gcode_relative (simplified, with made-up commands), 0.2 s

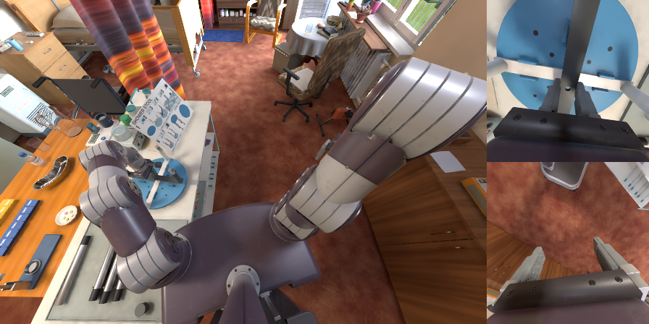R 204 -418 395, -1 0 -100, 85 53 -1, 94. L 515 363 95, 1 0 -100, -92 40 0, 30. Base. Camera 7 -18 926, 48 -14 -87, -27 -96 0

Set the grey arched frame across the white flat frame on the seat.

T2 G91 G1 X-0.1 Y-0.3 Z-1.0 A0.0 B0.0 C0.0 S0.0
